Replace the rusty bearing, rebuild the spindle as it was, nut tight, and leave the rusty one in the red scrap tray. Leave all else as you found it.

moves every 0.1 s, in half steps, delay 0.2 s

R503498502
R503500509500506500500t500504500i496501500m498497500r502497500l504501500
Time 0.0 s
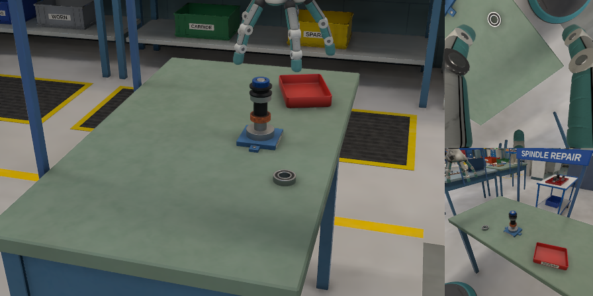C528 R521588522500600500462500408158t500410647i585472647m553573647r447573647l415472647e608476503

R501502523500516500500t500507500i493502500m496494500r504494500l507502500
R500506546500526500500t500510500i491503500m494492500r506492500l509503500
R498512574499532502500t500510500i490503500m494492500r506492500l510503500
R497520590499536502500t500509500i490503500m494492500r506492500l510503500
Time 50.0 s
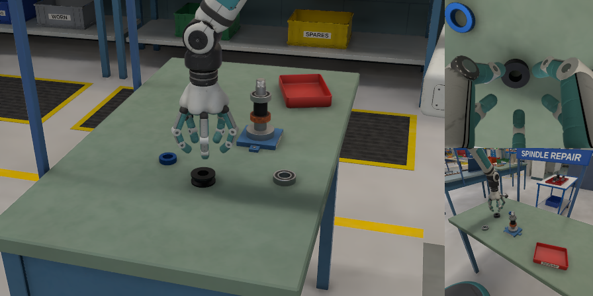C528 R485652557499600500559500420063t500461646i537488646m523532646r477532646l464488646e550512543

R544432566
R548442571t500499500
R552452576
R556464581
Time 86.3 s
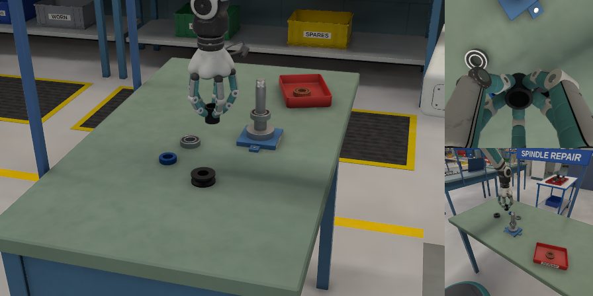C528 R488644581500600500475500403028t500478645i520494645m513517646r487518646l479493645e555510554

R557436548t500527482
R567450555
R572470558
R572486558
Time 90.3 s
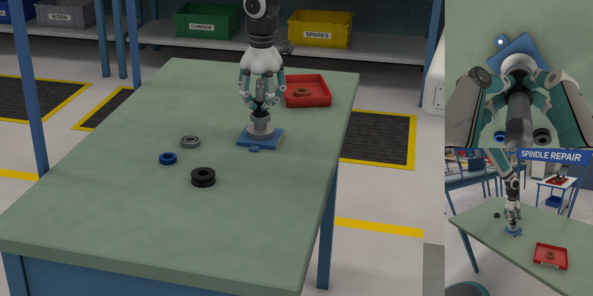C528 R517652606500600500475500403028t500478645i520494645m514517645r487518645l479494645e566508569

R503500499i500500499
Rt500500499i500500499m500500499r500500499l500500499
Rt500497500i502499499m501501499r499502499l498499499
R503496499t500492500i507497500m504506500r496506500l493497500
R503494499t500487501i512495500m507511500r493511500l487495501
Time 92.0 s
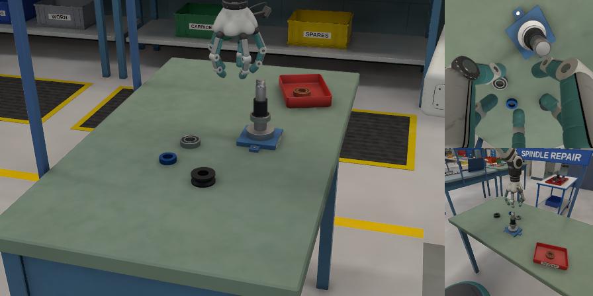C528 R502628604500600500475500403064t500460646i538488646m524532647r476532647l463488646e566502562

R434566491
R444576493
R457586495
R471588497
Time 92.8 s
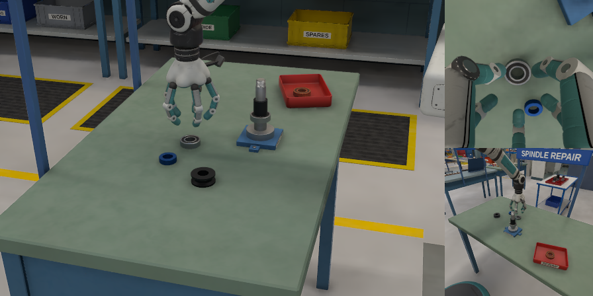C528 R473659601501600500475500403064t500460646i538488646m524532647r476532647l463488646e546535564

R503510499
R502500501
hold
hold
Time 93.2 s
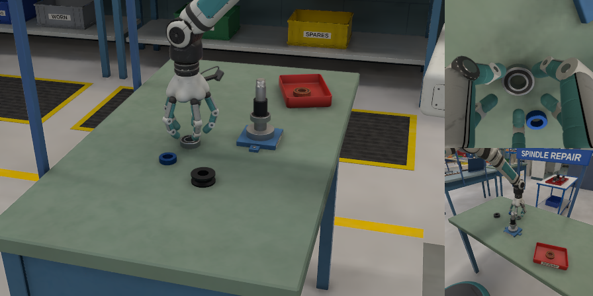C528 R473666601500600500475500403064t500460646i538488646m524532647r476532647l463488646e545541565

hold
R504508501
R503520502
R502526501
R503528499t500501500i499501500m498499500r501499500l501500500
R503520499t500504500i496502500m496496500r504496500l504501500
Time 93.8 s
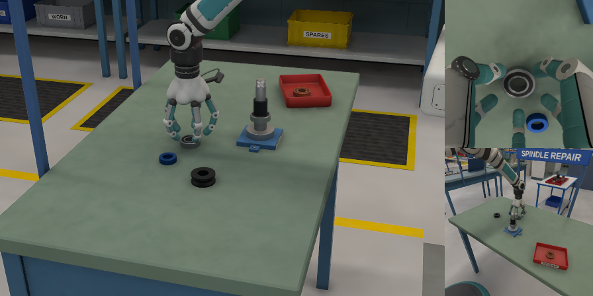C528 R473669601500600500475500403064t500460646i538488646m524532647r476532647l463488646e545543565

R502512501t500508500i492503500m495493500r506493500l507502500
Rt500509500i491503500m497496500r503496500l509503500
Rt500504500i496501500m497495500r503495500l504501500
Rt500499500i496501500m497496500l504501500
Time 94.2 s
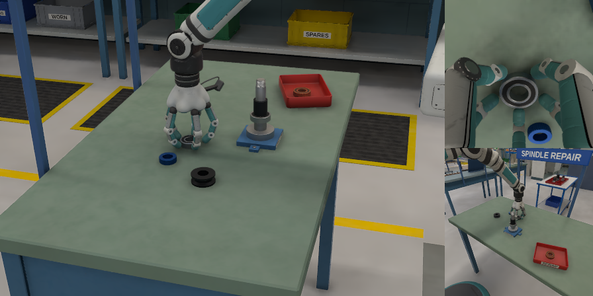C528 R472674601500600500475500403055t500464646i535489646m521529647r479529647l466489646e544547566

Rt500512495i483505493m489484492r512484492l516505493
R503496499t500525487i467510481m480472480r521472480l532511481
R503486499t500532482i460513471m475467471r525466471l539514472
R503470499t500529484i462512474m476469474r524469474l536513475
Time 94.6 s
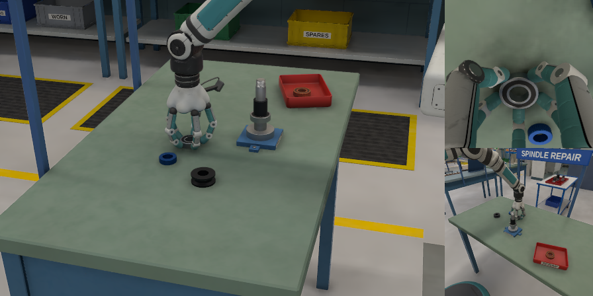C528 R473674601500600500475500403047t500468646i530490647m518525647r481525647l471490646e544547566

R503450499i463511475m477469475r523470475l535512476
R504434501t500527485r523470476l534512477
R511414502i464510476m478470476
R519402503r523471476
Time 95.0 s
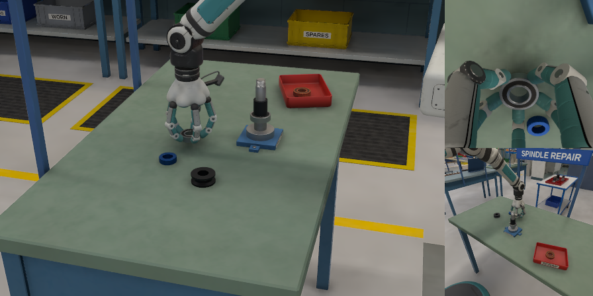C528 R473668601500600500475500403044t500470646i529491646m518524646r482524646l472490645e545542565

R528400505
R540406505
R553414507
R566424509
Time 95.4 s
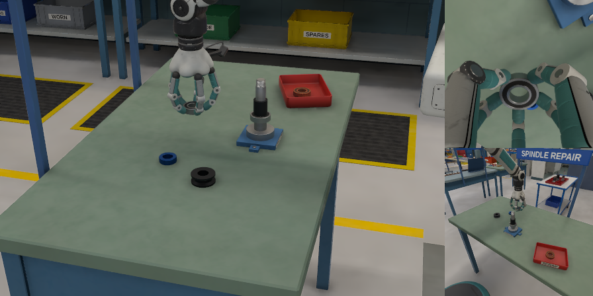C528 R476648601500600500475500403044t500470645i529491646m518524646r482524646l472490645e550525564

R581440509
R590454510
R596472512
R596488512
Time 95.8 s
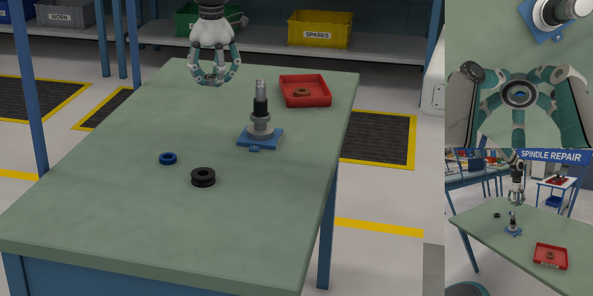C528 R490632603500600500475500403044t500470645i529491646m518524646r482524646l472490645e561507562

R584500511i463509476r524471476
R568508510
R547510505
R528508502
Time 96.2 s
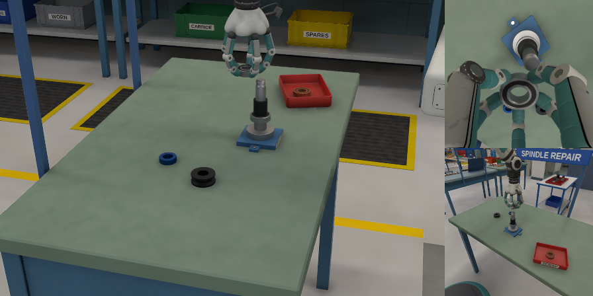C528 R510629605500600500475500403044t500470645i529491646m518524646r482524646l472490645e572497562

R512502501
R506498499
hold
hold
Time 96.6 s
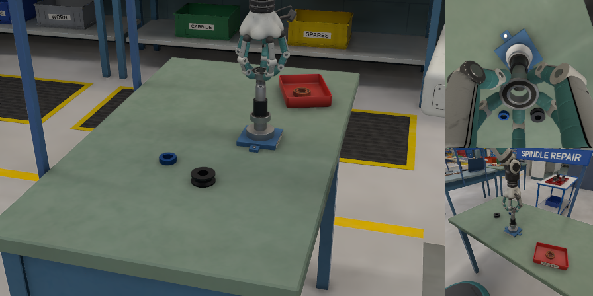C528 R517631606500600500475500403044t500470646i529491646m518524646r482524646l472491645e575496563

R500504500
R500512500
R502520501
R502526501
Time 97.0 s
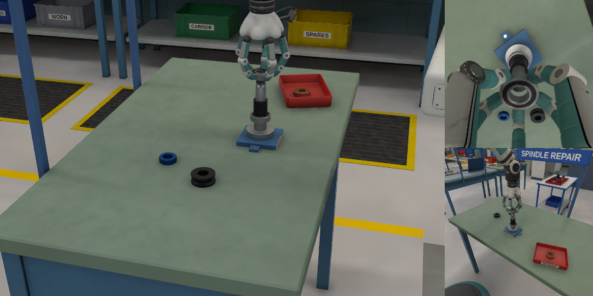C528 R517632606500600500475500403044t500470646i529491646m518524646r482524646l472491645e574496563

R502532501
R503538499
R503534499i463509475m477470475r524472476
R503524499
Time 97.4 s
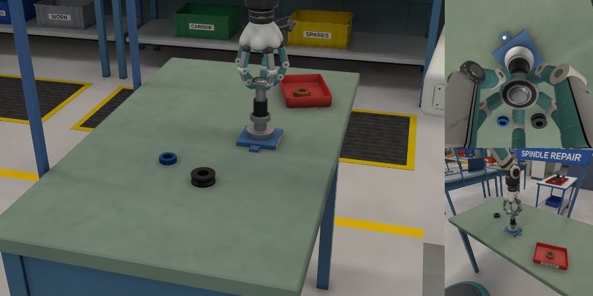C528 R517638606500600500475500403044t500470645i529491646m518524646r482524646l472491645e572499565

R503516499
R503522499i462509474m475469475r525471476l535511477
R503528499t500529484i461510473m475468474r525470475l536511476
R503528499t500529483i460510472m474468472r525469474l536511475
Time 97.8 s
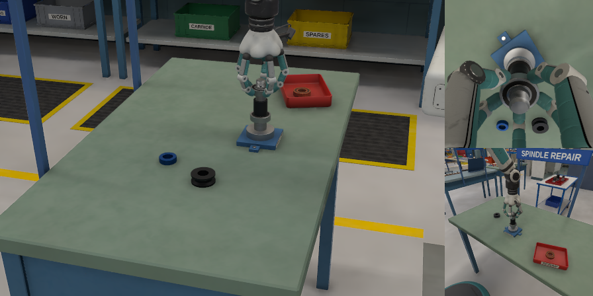C528 R517642606500600500475500403044t500470645i529491646m519524646r483524645l473491645e570502566

R504526501
R504524501
R503520499
Rt500529483i461512472m475467472r524467472l537512474
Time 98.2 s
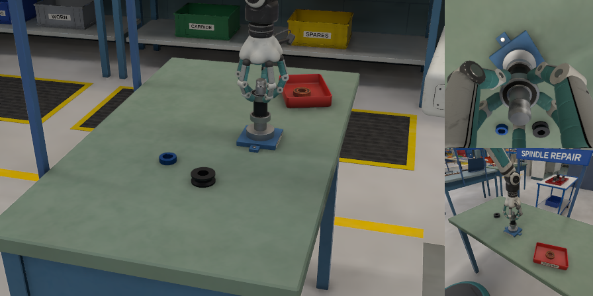C528 R517645606500600500475500403044t500470645i529491646m519524646r483524645l473491645e568504568

Rt500530483i460513471m474466471r524466471l538513473
hold
Rt500523488i468510480m479472480r520473480l531510481
R503508499t500508497i488503495m492489495r508490495l512504495
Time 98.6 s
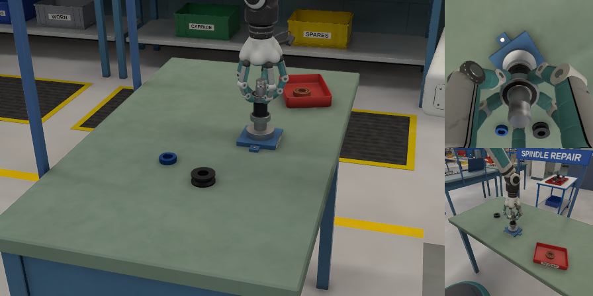C528 R517646606500600500475500403044t500470645i529492645m518524646r482524645l473491645e568504568

R503500499t500499500i500499500m500499500r501500500l500500501
R503500499m501500500r500501500l499500500
R503500499i500500499
Rt500500499i499500500m500500499
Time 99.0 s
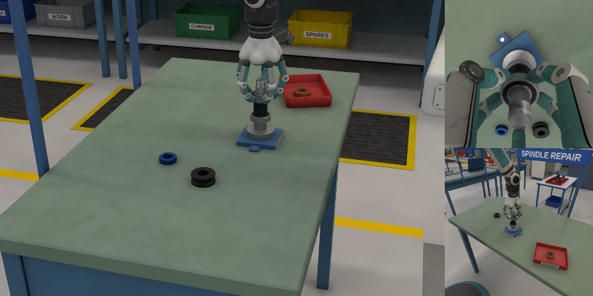C528 R517646606500600500475500403047t500468646i531491646m519526646r482525646l471490646e568504568

R504498501t500498500i501499500m501501500r499501500l498499500
Rt500492500i507497500m504506500r495506500l492498500
R503494499t500489501i510496500m505509500r493509500l489496500
R503480499t500493501i507497500m504507500l492497501
R501464498m502503500r498504500
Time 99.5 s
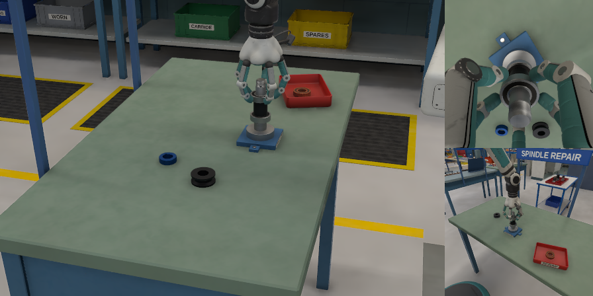C528 R517646607500600500475500403057t500463645i535489646m522529646r479529646l467489646e568504568

R501436498l499500501
R497416491
R478430461
R456458429
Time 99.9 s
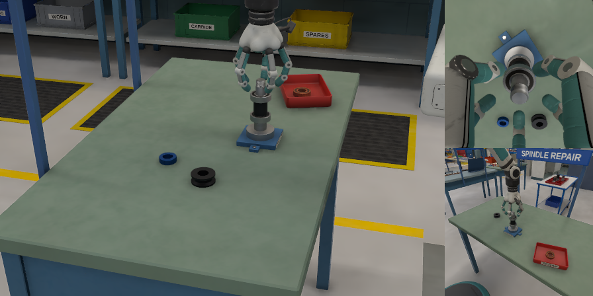C528 R517638606500600500475500403068t500458646i540487646m525534646r475535646l460487646e572499565

R444482416
R441498412
R444512411
R445522414
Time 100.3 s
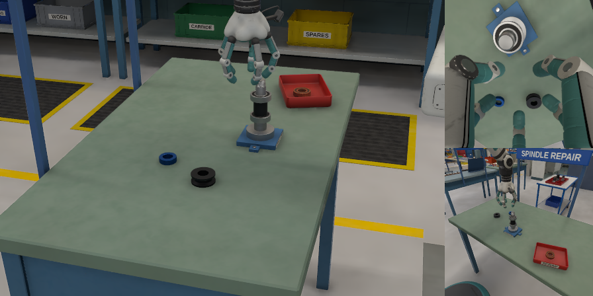C528 R507627591500600501475501403068t500458646i540487646m525534646r475535646l460487647e572494556

R447532418
R450542420
R453554427
R457564432
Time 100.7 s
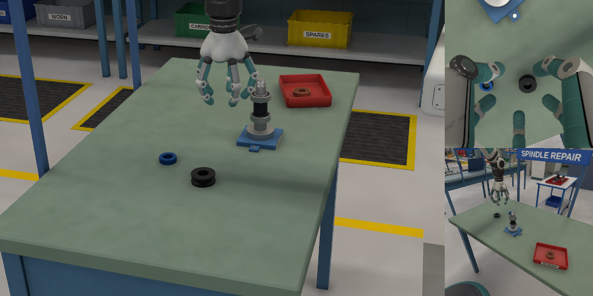C528 R495632574501600501475501403068t500458646i540487646m525534646r475535646l460487647e564498548

R466576443
R473586458
R483582472
R491570484
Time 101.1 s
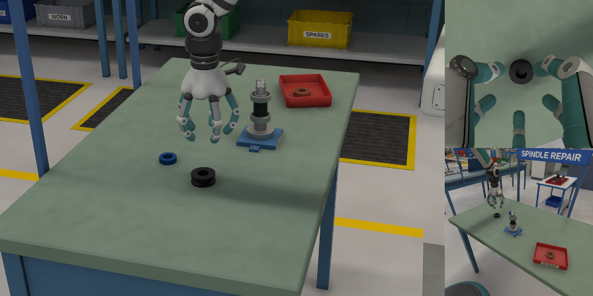C528 R485647559501600501475501403068t500458646i540487646m525534646r475535646l460487647e552509543

R499550494
R503530499
R503512502
hold
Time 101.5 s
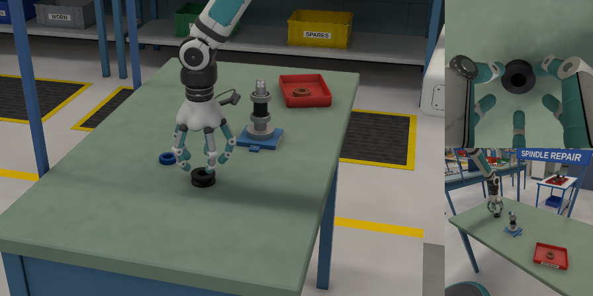C528 R482664554501600500475500403068t500458646i540487646m525534646r475535646l460487647e545520542

hold
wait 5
R502504501
R502514501
R502522501
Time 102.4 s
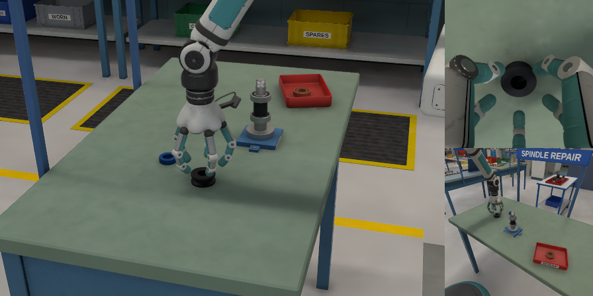C528 R482665554500600500475500403068t500458646i540487646m525534646r475535646l460487647e544522542

R502526501
R503526502
R503522502t500501500m499499500r500499500l502501500
R502516501t500505500i496501500m497496500r502496500l505502500
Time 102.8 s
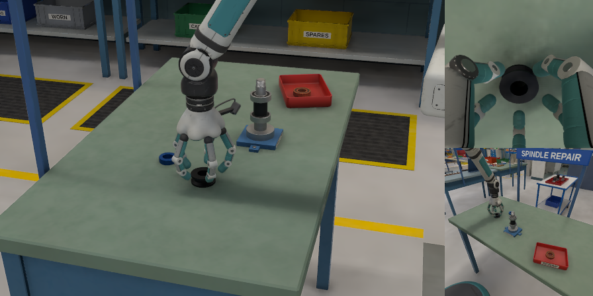C528 R482669554500600500475500403068t500458646i540487646m525534646r475535646l460487647e543525542

R502508501t500508500i493502500m495494500r504494500l508503500
Rt500510500i490503500m494492500r506492500l510503500
Rt500510500i490504500m493491500r507491500l510503500
Rt500504500i491503500m497496500r506492500l505502500
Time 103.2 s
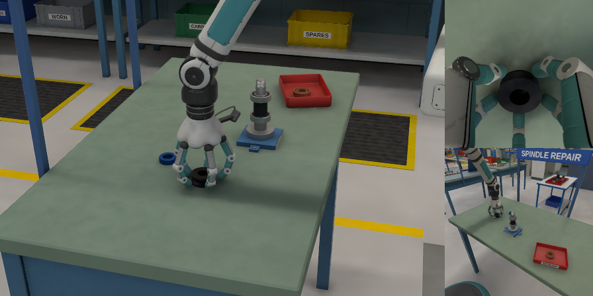C528 R482673554500600500475500403061t500463646i537488646m523531646r477532646l464489647e542528543

Rt500499500i496501500m497496500r502497500l504501500
R503496499t500503499i498501499m497496498r502498499l504501498
R502484501t500510496i490503495m492490495r507491495l513504494
R502468501t500517493i482506491m488484490r512484491l520507490
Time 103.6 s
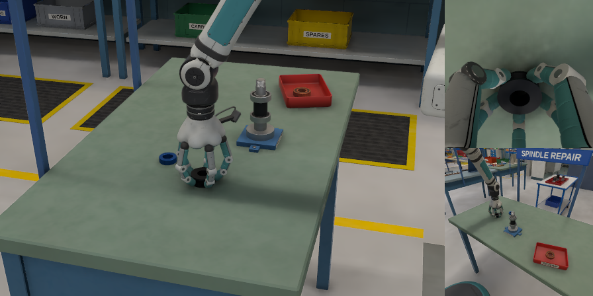C528 R482674554500600500475500403046t500469647i529491647m519525647r482525647l472491647e542528543

R503448502t500517493i479507490m486481489r513482489l522507489
R507428504i479506489m486481488
R510410514t500515493m486480488
R516402523r514482489l521508489
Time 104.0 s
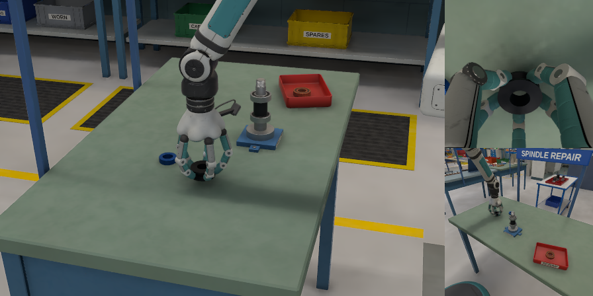C528 R482668554500600500475500403043t500472646i528491646m518524647r482524646l474491646e544524542

R524404533r513482489
R532410546
R540422559
R546432567
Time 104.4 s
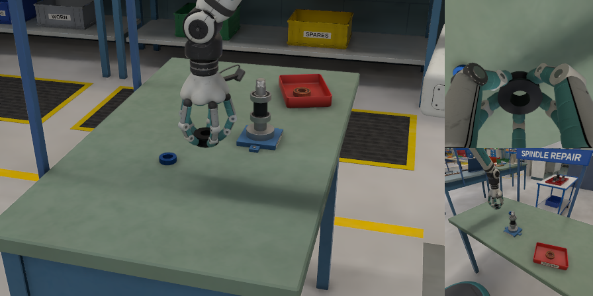C528 R485648559500600500475500403043t500472646i528491646m518524647r482524646l474491646e553509543

R550444573
R554456578
R558468583
R558476585
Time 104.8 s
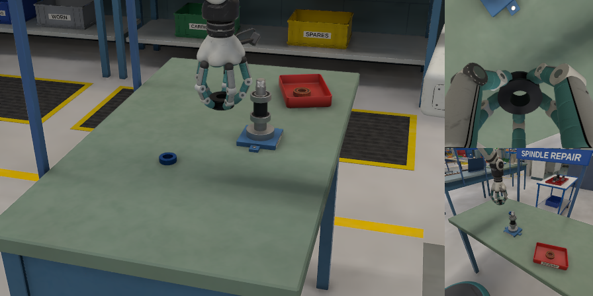C528 R495633573500600500475500403043t500472646i528491646m518524647r482524646l474491646e564498548

R561486585
R558494583
R552504574
R542508560
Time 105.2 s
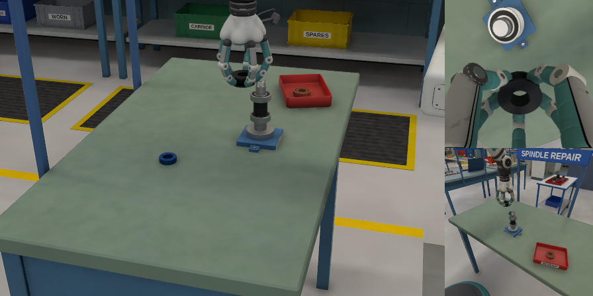C528 R506628590500600500475500403043t500472646i528491646m518524647r482524646l474491646e572494556

R529508539
R517506521
R509502508
hold
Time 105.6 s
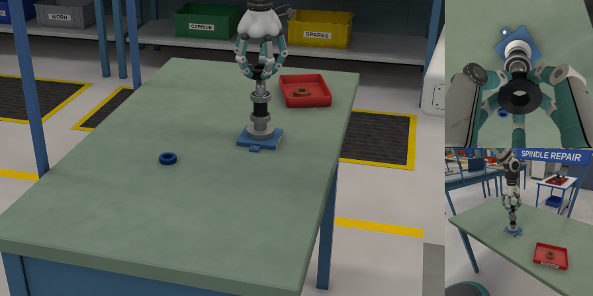C528 R516630605500600500475500403043t500472646i528491646m518524647r482524646l474491646e575495562

hold
hold
hold
hold
R501498498
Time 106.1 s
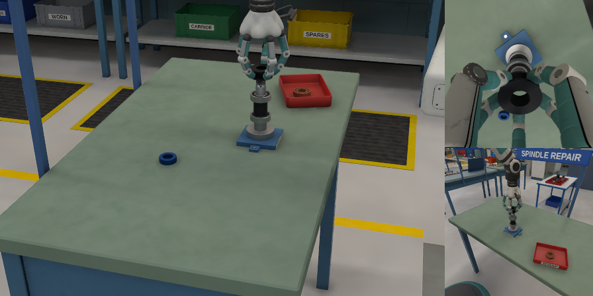C528 R517630606500600500475500403043t500472646i528491646m518524647r482524646l474491646e575495563

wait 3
R502502501
R503508502
R503514502
R502520501
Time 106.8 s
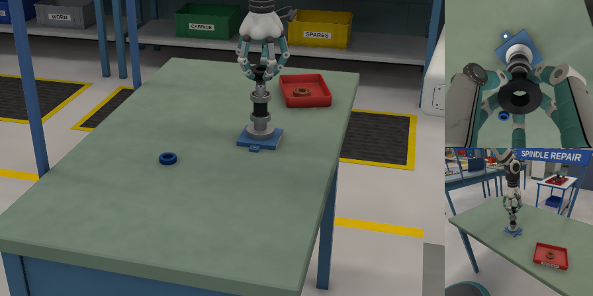C528 R517631607500600500475500403043t500472646i528491646m518524647r482524646l474491646e575496563

R503530499
R503536499
R503530499
R503520499i480506490m486481489l521507489
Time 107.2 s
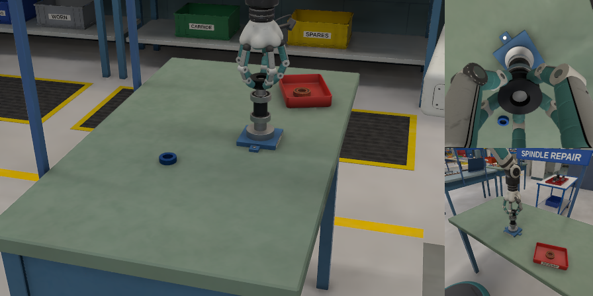C528 R517637607500600500475500403043t500472646i528492646m518525647r482524646l474491646e572499565

R503510499t500508496i487504494m491487493r509488493l514505493
Rt500496499i501499499m500500498r500500498l498500499
Rt500487501i510496501m506508500r494509500l488496501
R502500501t500486501i513495501m508510501r493511501l486496501
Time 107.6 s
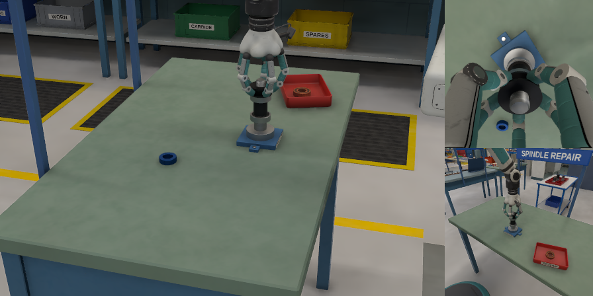C528 R517642607500600500475500403043t500472646i528492646m518525647r482524646l474491646e570501566

Rt500489501i512496501m508511501r493511501l486496501
R503498499t500496500i506498500m504505500r496505500l494498500
R503496499500498500500i501500500m501501500r499501500
R503482499500492500500t500501500
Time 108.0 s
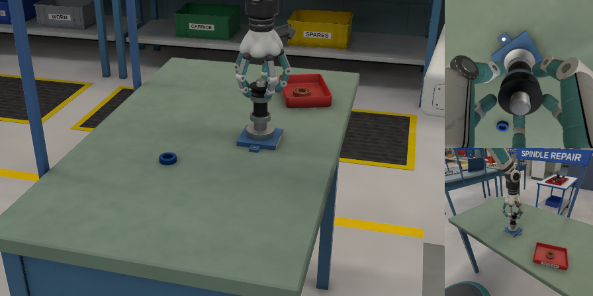C528 R517642607500600500475500403069t500457647i540487647m525534647r476534647l460487647e570502567

R501466498500486500500
R490444493500478500500
R476430486500472500500t500502500i498500500m499499500r501499500l501500500
R447444471500470500500t500505500i495501500m497496500r503496500l504501500
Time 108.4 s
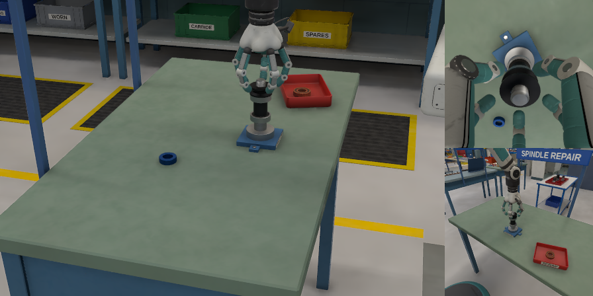C528 R517637606500600500483500402069t500458647i540487647m525534647r475534647l460487646e572500565

R422472459500472500500t500505500
R408496454500472500500t500505500i495502500m497496500r503496500l504502500
R408508454500470500500m497497500r502497500l504502500
R410516454500470500500t500503499i496501499m497496499r502497499l504501499
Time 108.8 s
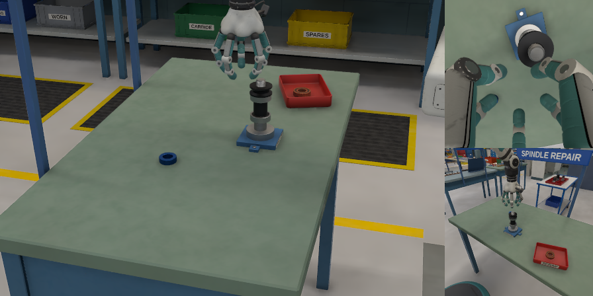C528 R503627600500600500505500400060t500463647i536488647m523531647r478531647l463488646e570497560

R412524455499470502500t500508497i489504496m493490496r507491496l511503496
R415536457499472502500t500500501i499500500m500499500r500499500l501500500
R420546461499472502500t500498501i502499501r499501501
R428558463499470502500
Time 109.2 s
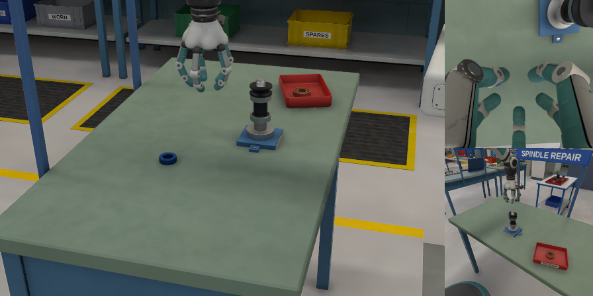C528 R482632589501600500528500404046t500469645i529491645m518524645r482525645l470490644e559507556

R435570468501470503500i503499501
R446580473501472503500
R459586479499472502500m500501500
R475582488499476502500
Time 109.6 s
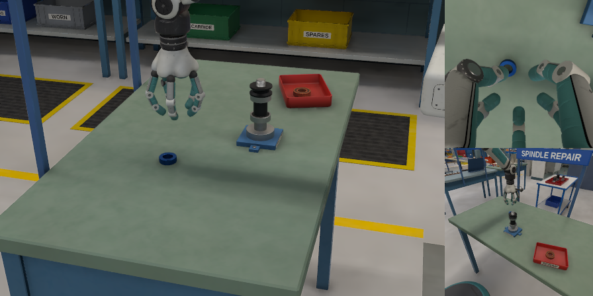C528 R466646581501600500549500413053t500465647i533489646m520527646r480528646l467489646e547524554

R489572495501482503500
R498548499501490503500
R502528501
R502512501
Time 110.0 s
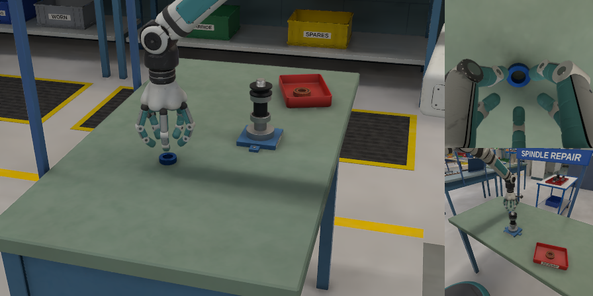C528 R460664578501600500563500422053t500465647i533489647m520528646r480528646l467489646e540541553

hold
hold
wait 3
R505498503
hold
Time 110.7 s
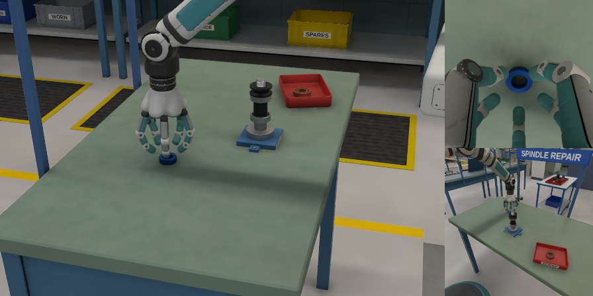C528 R460667578500600500563500422053t500465647i533489647m520528646r480528646l467489646e539544553

R503496502
hold
hold
R502508501
